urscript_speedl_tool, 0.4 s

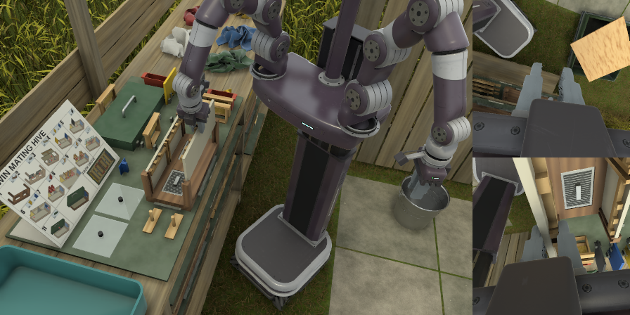R -103 890 971, 10 97 24, -96 3 26, 19. L 518 817 657, 1 100 0, -11 0 -99, 24. Base. Camera 1151, 2 73 68, 100 -3 0

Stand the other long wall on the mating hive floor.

speedl(in_tool([0.006, -0.009, 0.028, -0.06, 0.01, 0.01]), a=5) # right
rq_move(255) # right
speedl(in_tool([0.000, 0.000, 0.000, 0.00, 0.00, 0.00]), a=5) # left
rq_move(190) # left
set_base([0.000, 0.000, 0.000])
